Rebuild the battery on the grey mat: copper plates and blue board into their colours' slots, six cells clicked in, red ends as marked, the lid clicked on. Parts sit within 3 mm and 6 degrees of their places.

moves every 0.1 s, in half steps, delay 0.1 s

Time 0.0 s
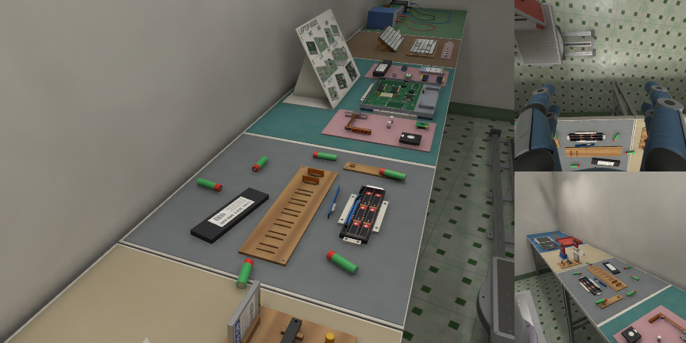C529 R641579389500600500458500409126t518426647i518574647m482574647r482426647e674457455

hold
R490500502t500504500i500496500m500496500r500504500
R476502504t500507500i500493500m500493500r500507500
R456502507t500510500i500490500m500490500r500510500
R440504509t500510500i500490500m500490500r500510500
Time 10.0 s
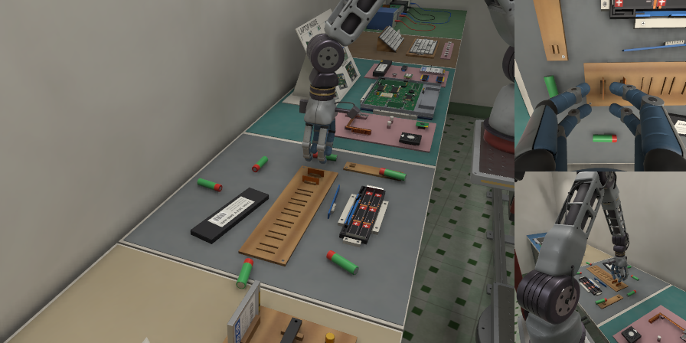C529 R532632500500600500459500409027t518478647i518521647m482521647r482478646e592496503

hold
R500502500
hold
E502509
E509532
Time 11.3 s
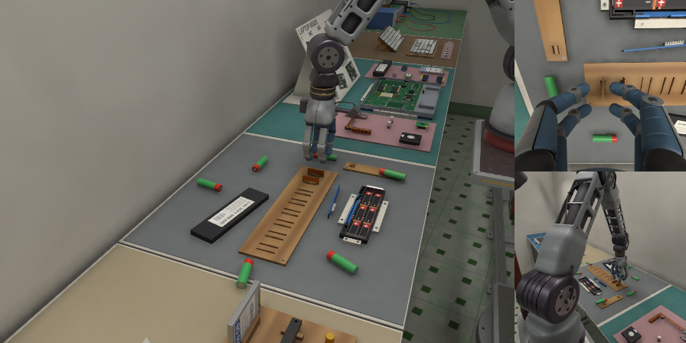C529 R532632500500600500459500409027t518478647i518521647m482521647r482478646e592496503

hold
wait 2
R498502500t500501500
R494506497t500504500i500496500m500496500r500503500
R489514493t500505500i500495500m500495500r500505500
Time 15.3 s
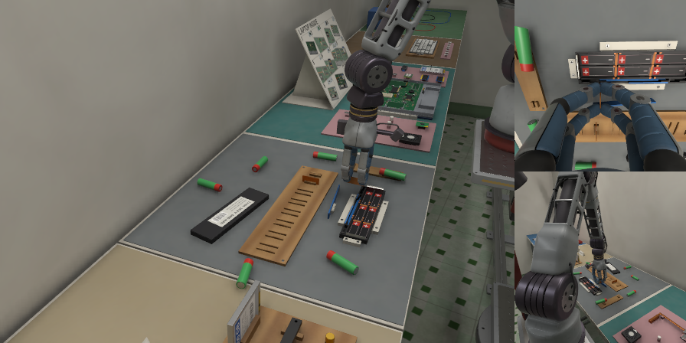C529 R553635474500600500459500409000t518494647i518507646m482506646r482494646e600492488

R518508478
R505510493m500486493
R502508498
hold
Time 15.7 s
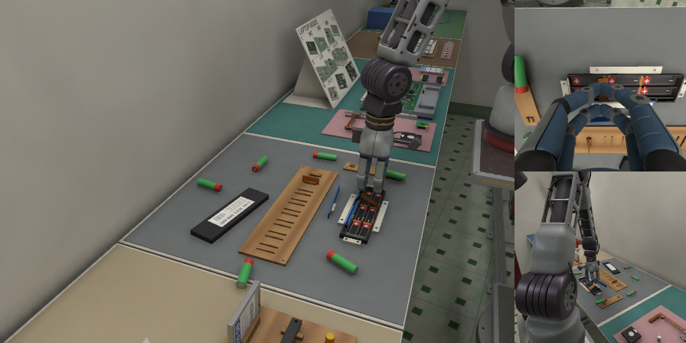C529 R558637467500600500460500408000t518496646i518505646m482504645r482495645e602492483

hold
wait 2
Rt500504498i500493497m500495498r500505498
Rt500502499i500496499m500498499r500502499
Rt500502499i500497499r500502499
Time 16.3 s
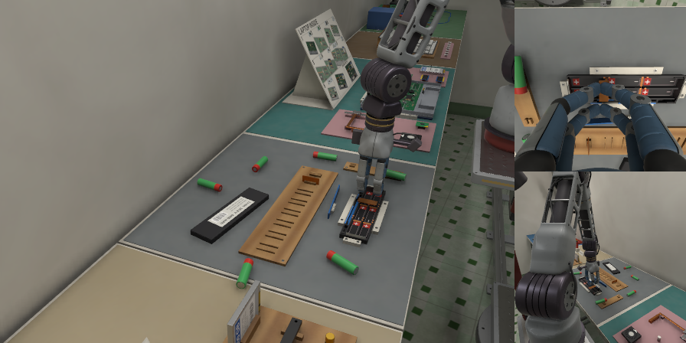C529 R558638467500600500460500408000t518495647i518507646m482505646r482493646e601492483

Rt500502498
Rm500498499r500502499
Rt500492502i500507502m500507502r500493502
Rt500472507i500526506m500528507r500472507
Rt500447505i500549506m500553505r500447505
Rt500447500i500552501m500551501r500444499
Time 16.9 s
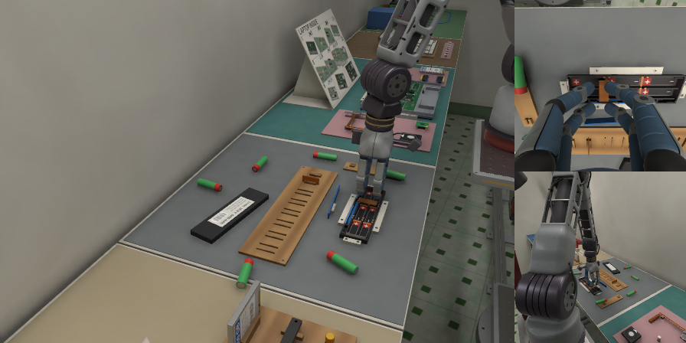C529 R558638467500600500460500408029t518476652i518521651m482521651r482477651e601492483

Rt500464495i500539496m500542494r500458493
Rt500480494i500526493m500524494r500479494
Rt500490496i500514495
Ri500507497m500505498
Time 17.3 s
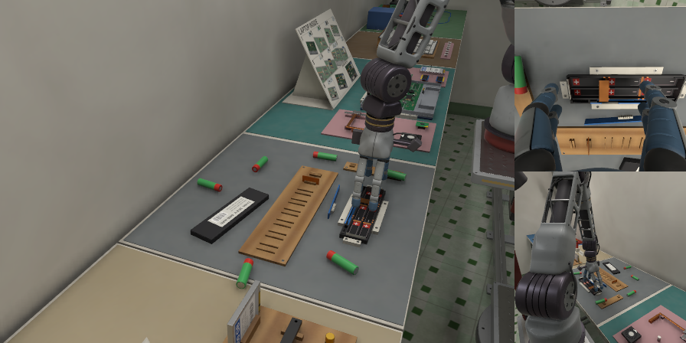C529 R558638467500600500460500408126t518428648i518570649m482571648r482427647e601492483

Rt500499499i500502499
Rt500506500i500499500m500499500r500501500
Rt500511500i500495500m500495500r500505500
Rt500512500i500492500m500492500r500508500
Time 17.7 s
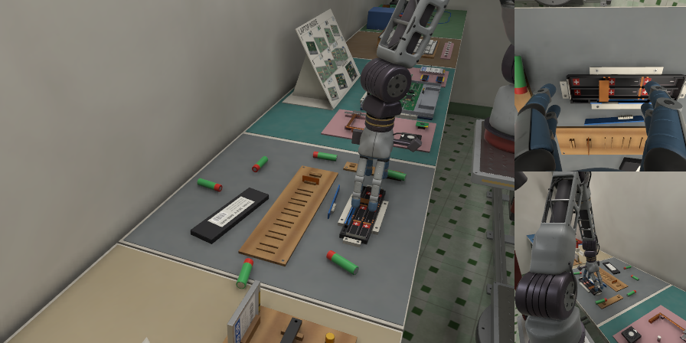C529 R558638467500600500460500408126t518429647i518573647m482573647r482427647e601492483

Rt500510500i500490500m500490500r500510500
Rt500507500i500490499m500490499r500510499
Rt500505499i500490499m500490499r500510499
Rt500504500i500490500m500490500r500510500
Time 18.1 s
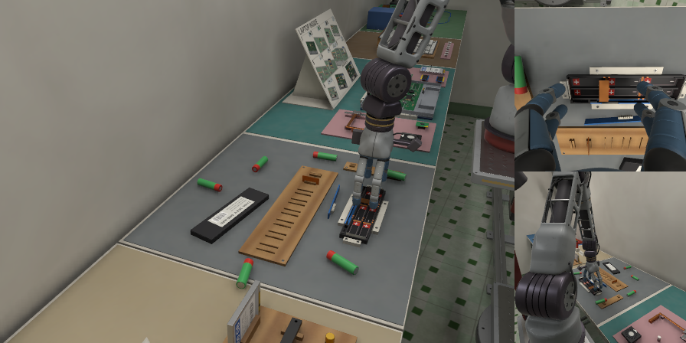C529 R558638467500600500460500408102t518442647i518560647m482560647r482440647e601492483

Rt500504500i500490500m500490500r500510500
Rt500506500i500489500m500489500r500511500
Rt500507500i500488496m500488496r500512496
Rt500508500i500488492m500488492r500512492
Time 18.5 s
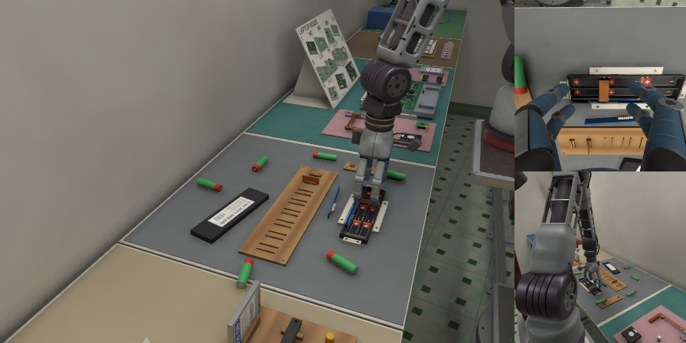C529 R558638467500600500460500408084t518448647i518548647m482548646r482452646e601492483

Rt500508499i500489488m500489488r500511488
Rt500508496i500490488m500490488r500510488
Rt500508492i500490491m500490491r500510491
Rt500508489i500490496m500490496r500510496
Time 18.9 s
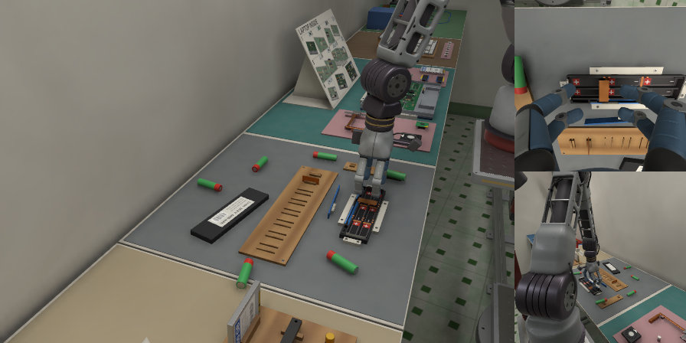C529 R558638467500600500460500408058t518459644i518532633m482532633r482468633e601492483

Rt500509488i500491499m500491499r500509499
Rt500510492i500495500m500495500r500505500
Rt500508496i500497500m500497500r500503500
Rt500507499
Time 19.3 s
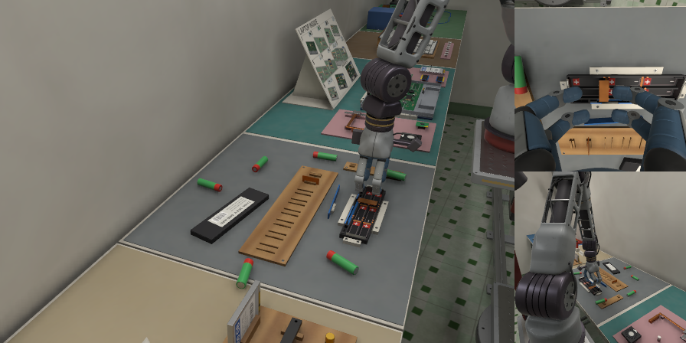C529 R558638467500600500460500408036t518471631i518523631m482523631r482477631e601492483

Rt500505500
Rt500504500
R498502500
hold
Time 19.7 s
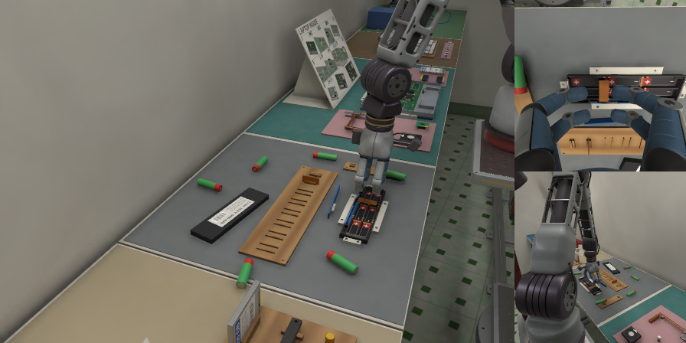C529 R558638467500600500460500408029t518477631i518522631m482522631r482478631e601492483

R498502500500502500500
R500502498
hold
R500502498
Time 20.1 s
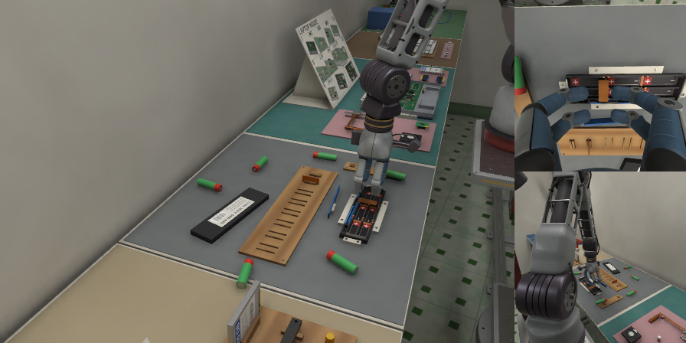C529 R558638467500600500459500409029t518478631i518522631m482522631r482478631e601492483

R498502498
R498502498
hold
R500502500500502500500
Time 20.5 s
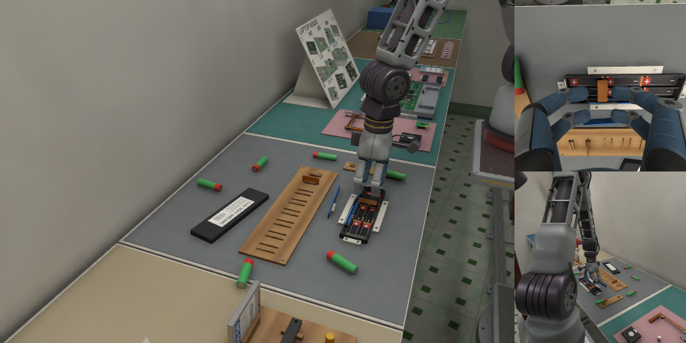C529 R557638467500600500459500409029t518478631i518522631m482522631r482478631e600493483

R498502498
R498502498
hold
R500502498
hold
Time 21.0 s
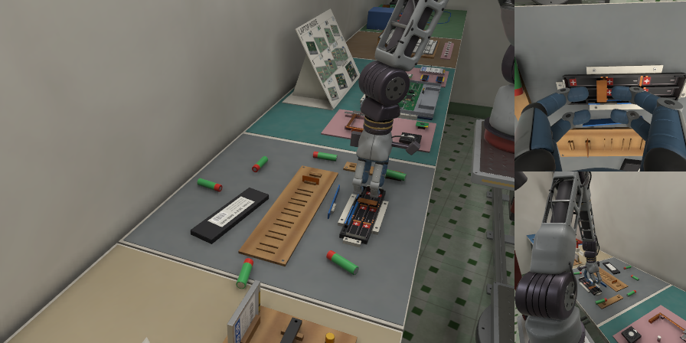C529 R557639467500600500458500409029t518478631i518522631m482522631r482478631e600493483

R498502498500502500500
R498502500
R498502500
R500504498
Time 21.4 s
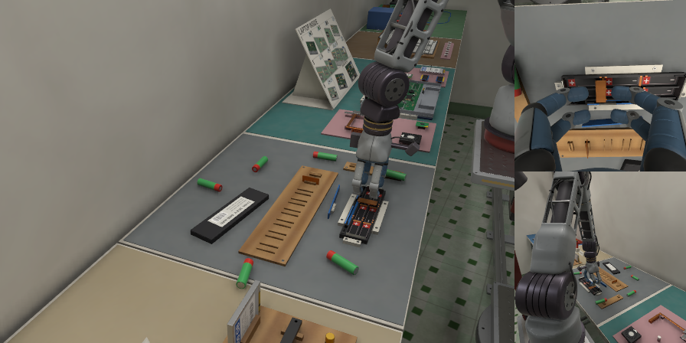C529 R557639466500600500457500410029t518478631i518522631m482522631r482478631e600494482

R500508498
R500516500
R500526500
R500530500
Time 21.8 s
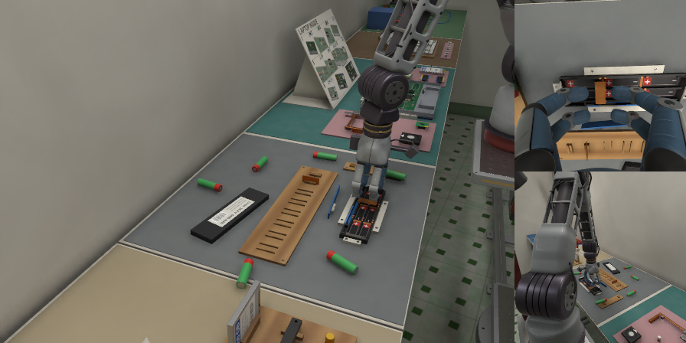C529 R557641466500600500457500410029t518478631i518522631m482522631r482478631e598495482

R500528500
R500518500
R500510500
hold
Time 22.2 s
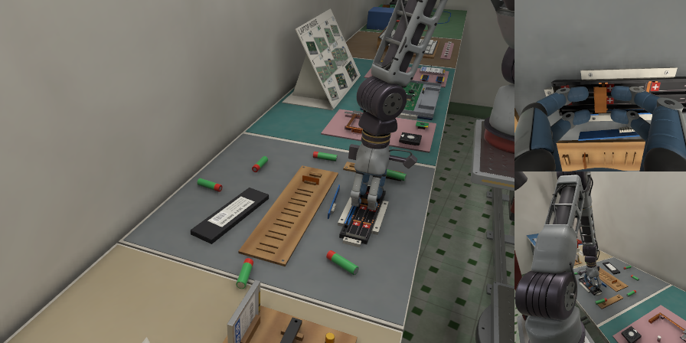C529 R557647466500600500457500410029t518478631i518522631m482522631r482478631e594498480

hold
Rt500501500i500498500m500498500r500502500
Rt500504500i500495500m500495500r500505500
Rt500504500i500495500m500495500r500505500
Rt500504500i500495500m500495500r500505500
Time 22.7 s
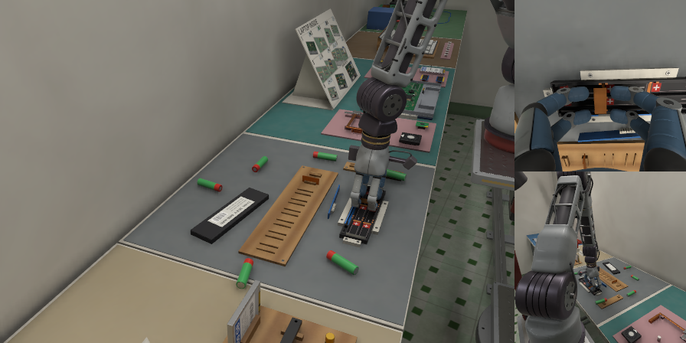C529 R557647466500600500457500410026t518479631i518521631m482520631r482480631e594498480

Rt500503500i500495500m500495500r500505500
Rt500503500i500495500m500495500r500505500
Rt500503500i500495500m500495500r500505500
Rt500504500i500495500m500495500r500505500
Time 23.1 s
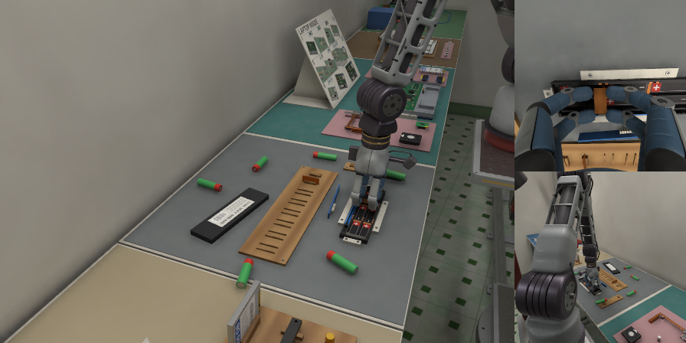C529 R557647466500600500457500410015t518483631i518514631m482514631r482486631e594498480

Rt500504500i500495500m500500499r500499500
Rt500500499i500498498m500498498r500502499
Rt500501498i500496497m500495497r500504497
Rt500504498i500493496m500491497r500509496
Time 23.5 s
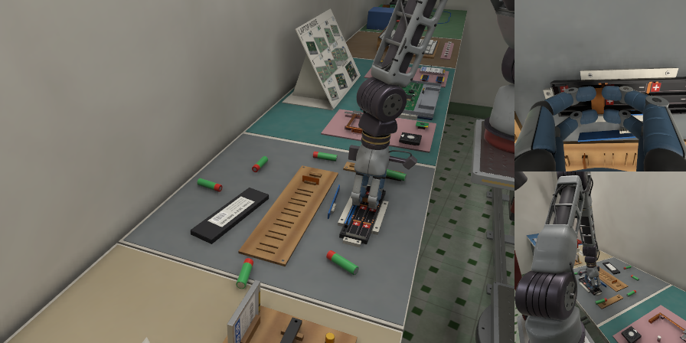C529 R557647466500600500457500410006t518487631i518510631m482512630r482488631e594498480

Rt500505498i500493497m500492497r500508497
Rt500500501i500501502m500502502r500498502
Rt500501502i500500503m500500502r500501502
Rt500503502i500499503m500497502r500503502
Rt500505501i500498501
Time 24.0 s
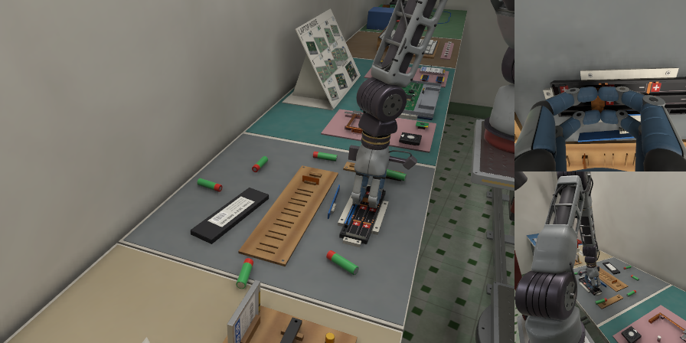C529 R557647466500600500457500410000t518490630i518506630m482508630r482492630e594498480

Rt500505500m500497500
Rt500502499i500496498m500496498r500504498
R500498500t500500499i500498498m500498498r500502498
R500496500t500493500i500505499m500505499r500495499
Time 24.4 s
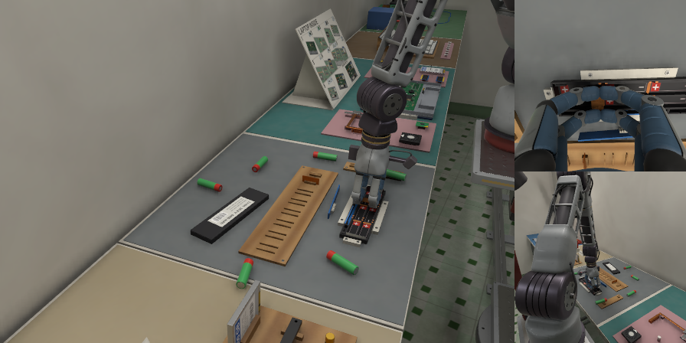C529 R557647466500600500457500410000t518493631i518506631m482506632r482494631e594498480

R500494500500500502500t500488500i500514499m500513499r500486499
R500496502502500504500t500486501i500516500m500515500r500485500
R500498504505500508500r500488500
R500500504505500510500t500496499m500506500
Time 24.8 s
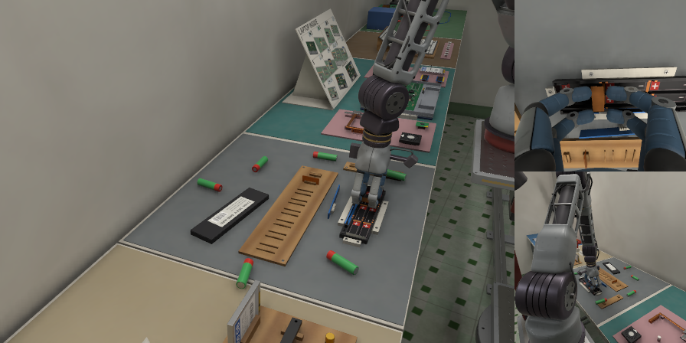C529 R557646466498600501457500410023t518480632i518518630m482518631r482481631e595497480

R502500502503500510500i500503500
R502500502503500508500
R500500502503498506500
R500502502502498504500
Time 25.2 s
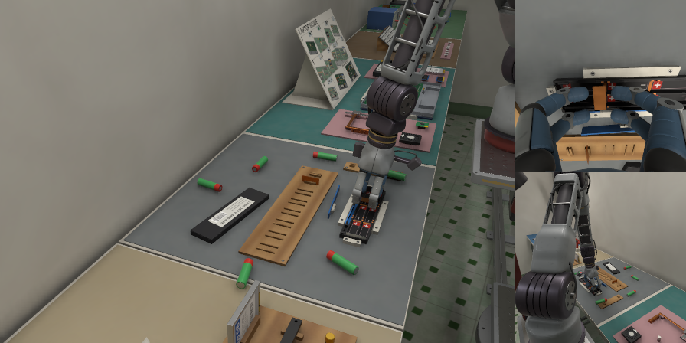C529 R557646467491600504458500409029t518478631i518522631m482522631r482477631e597497479

R500504502
R500506500
R500508500
R500508500500500502500
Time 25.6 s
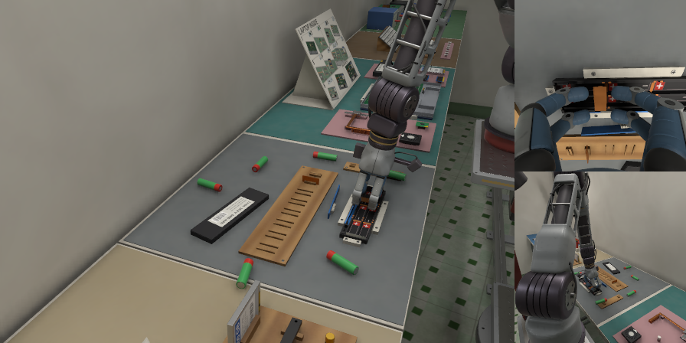C529 R557647467490599505458500409029t518478631i518523631m482522631r482477631e597497479

R500506500
hold
hold
Rt500503500i500498500m500498500r500502500
Rt500506500i500495500m500495500r500505500
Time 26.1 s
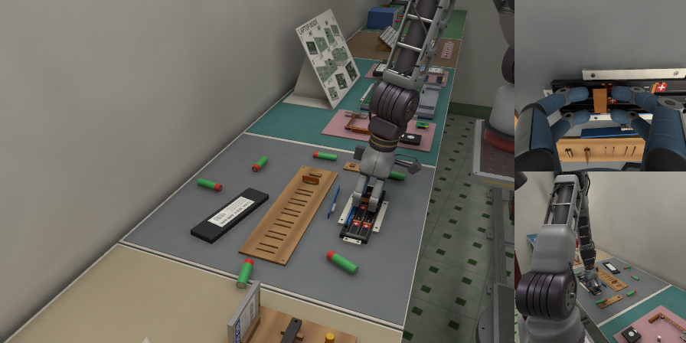C529 R557648467489599505458500409029t518478631i518523631m482522631r482477630e596498478

hold
Ri500495500m500495500r500505500
Rt500502500i500495500m500495500r500505500
Rt500502500i500495500m500495500r500505500
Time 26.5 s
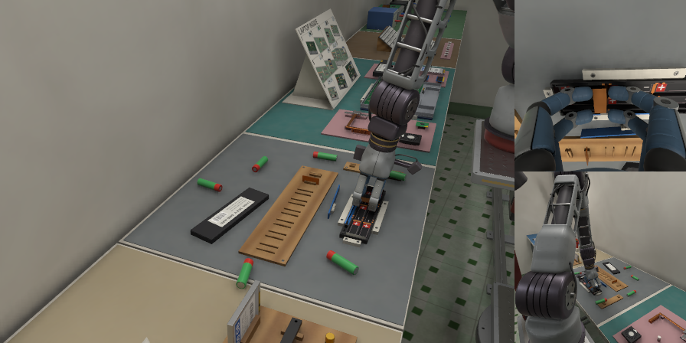C529 R557648467489599505458500409019t518483631i518518631m482517631r482482630e596498478

Rt500503500i500495500m500495500r500505500
Rt500499500i500500499m500495500r500505500
Rt500500499i500498499m500498499r500502499
R500502500t500502498i500495497m500495496r500506496
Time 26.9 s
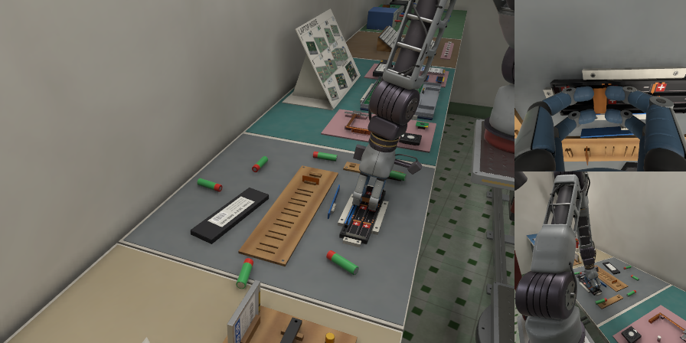C529 R557648467489599505458500409014t518484631i518515631m482514631r482486632e596498478

Rt500504498i500493497m500493495r500507495
Ri500494498r500507496
Rt500502499i500497499m500494497r500505497
hold
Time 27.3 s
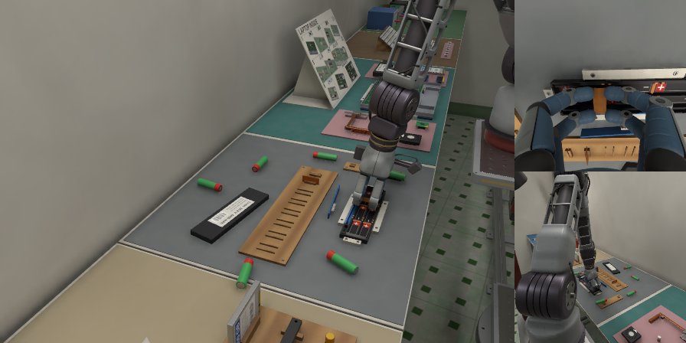C529 R557648467489599505458500409012t518485630i518513630m482514630r482486631e596498478

Rt500501500r500506497
hold
R500498500
R500492500
R500486500
R500482500
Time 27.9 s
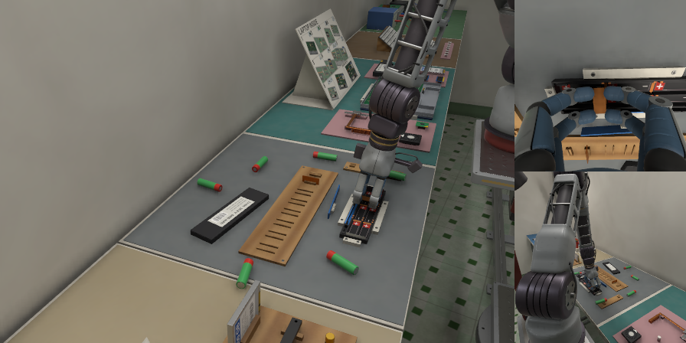C529 R557646467489599505458500409012t518485630i518513630m482514630r482486631e597497478

R500480500
R500480500
R500486500
R500492500
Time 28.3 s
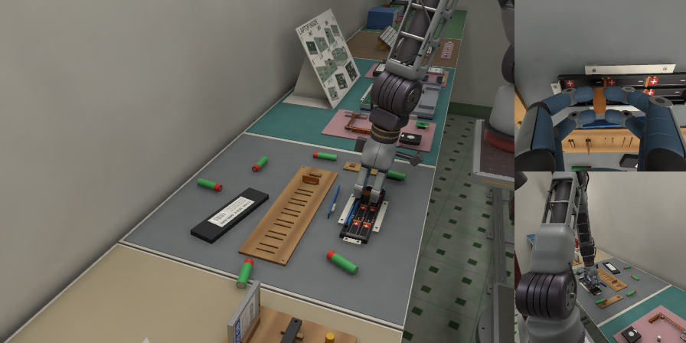C529 R557642467489599505458500409012t518485630i518513630m482514630r482486631e600494480

Ri500498500
hold
hold
R498494500500502500500i500498499r500506496
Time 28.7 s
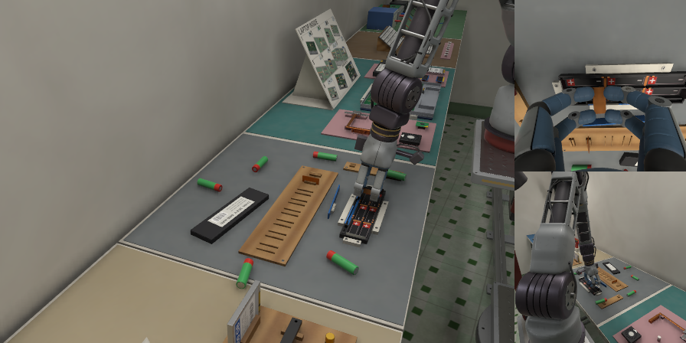C529 R557642467489599505458500409011t518485630i518512630m482514630r482486631e600494480

R492488503500506500500
R475486510498520498500
R456490518496536498500
R436494524494552499500
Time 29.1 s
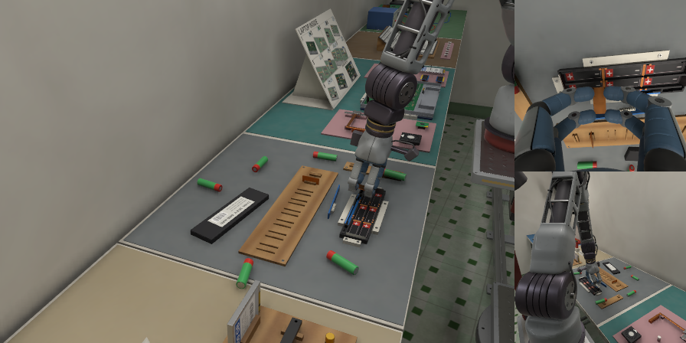C529 R553640469491599505449499414011t518485630i518512630m482514630r482486630e601493481

R423498530492564499500
R415500532492568499500
R415500532494570499500
R415500532494570497500m500494496
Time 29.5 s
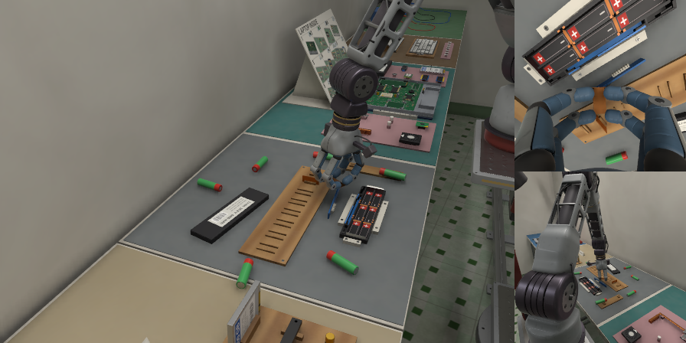C529 R536639475494600503416496447011t518485630i518512630m482514630r482486630e593497487

R415500532494570497500
R415500534496568498500
R415500532498568498500
R417500532498568496500
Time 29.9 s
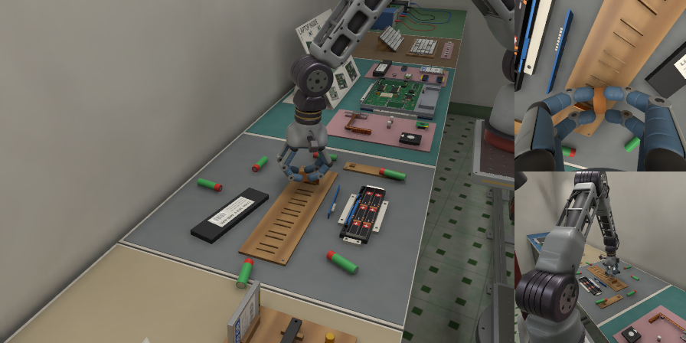C529 R518639482497600501400497496011t518485630i518512630m482514630r482486630e584505492

R423500530498564496500
R440502524498550498500
R459504516498534500500
R479506508500518500500
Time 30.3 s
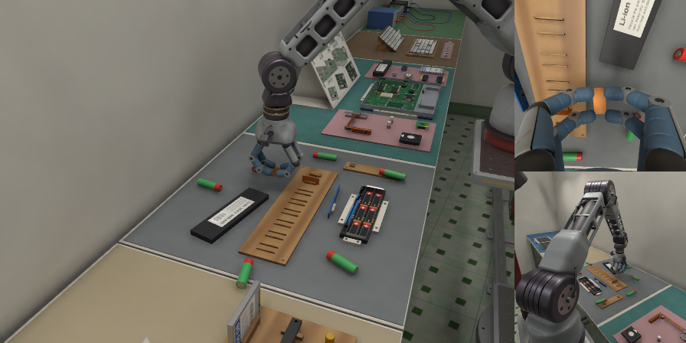C529 R504639488501600500407501537011t518485630i518512630m482514630r482486630e575514496

R492508503
hold
R502504500
hold
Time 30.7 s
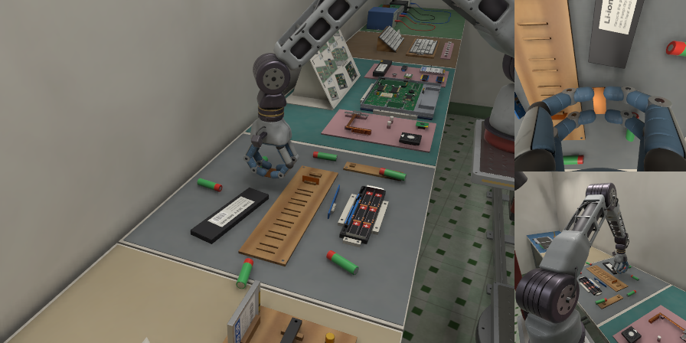C529 R502640489501600500409501542011t518485630i518512630m482514630r482486630e574517496

hold
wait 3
R500504500
R502512500500500502500
R502522500
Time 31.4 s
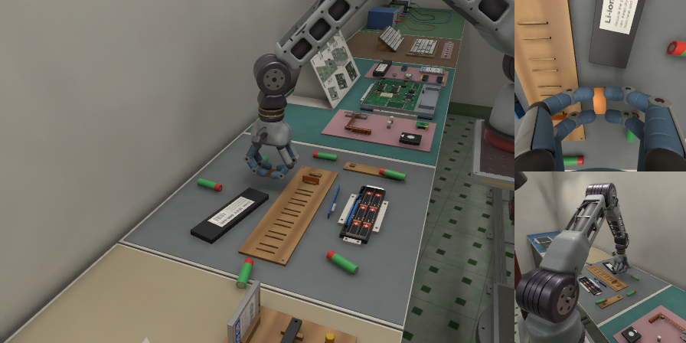C529 R502641489500600500409500542011t518485630i518512630m482514630r482486630e574517496

R500528500
R500530500
R500528500
R500522500
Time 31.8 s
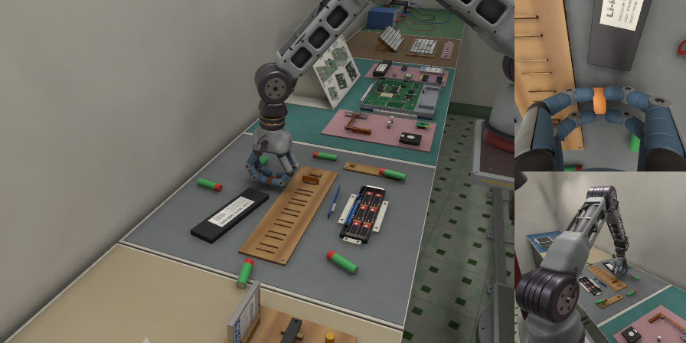C529 R502646489500600500409500542011t518485630i518512630m482514630r482486630e572519496

R500512500i500499499m500495497r500505497
R500504500t500501500i500499500m500498499r500502499
Rt500499500i500501500m500501500r500499500
hold
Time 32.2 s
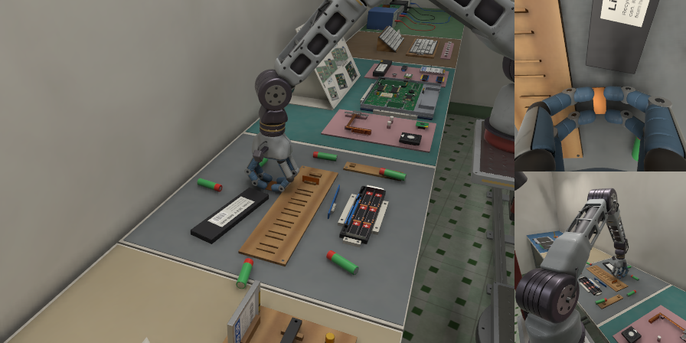C529 R502650489500600500409500542011t518485630i518512630m482514630r482486630e571521496

Rt500498500i500502500m500501500
Rt500498500m500502500r500498500
Rt500497500i500504500m500504500r500496500
Rt500494500i500508500m500507500r500493500
